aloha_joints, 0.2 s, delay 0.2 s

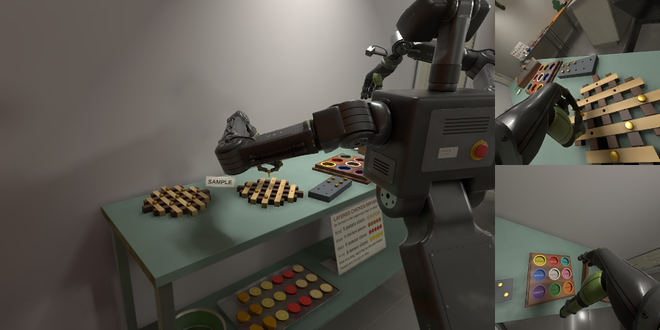R joints 117 36 -84 109 -98 93 -108, 463 -103 328, 1 0 -100, 100 0 1, 96, tips 15 -12 123, 21 106 124, 4 106 125, -13 107 122, -28 104 102. L joints 50 59 -43 85 109 -92 -80, 436 308 68, 0 -5 -100, 19 98 -5, 3, tips 18 -34 106, 19 -58 108, 7 -45 63, -10 -43 56, -22 -42 51. Torso joints 416. Base. Camera -663 638 484, 92 -21 -32, -22 -98 0
[0.868, 1.022, -0.751, 1.492, 1.897, -1.614, -1.398, 0.03, 0.018, -0.034, 0.106, 0.019, -0.058, 0.108, 0.007, -0.045, 0.063, -0.010, -0.043, 0.056, -0.022, -0.042, 0.051, 2.045, 0.636, -1.462, 1.909, -1.707, 1.621, -1.881, 1.00, 0.015, -0.012, 0.123, 0.021, 0.106, 0.124, 0.004, 0.106, 0.125, -0.013, 0.107, 0.122, -0.028, 0.104, 0.102, 0.416, 0.000, 0.000, 0.000]

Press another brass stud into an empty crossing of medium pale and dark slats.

[0.844, 1.029, -0.740, 1.397, 1.876, -1.579, -1.438, 0.00, 0.019, -0.042, 0.102, 0.020, -0.048, 0.103, 0.007, -0.044, 0.063, -0.010, -0.043, 0.056, -0.021, -0.041, 0.051, 2.045, 0.637, -1.461, 1.910, -1.707, 1.621, -1.881, 1.00, 0.015, -0.012, 0.123, 0.021, 0.106, 0.124, 0.004, 0.106, 0.125, -0.013, 0.107, 0.122, -0.028, 0.104, 0.102, 0.416, 0.000, 0.000, 0.000]
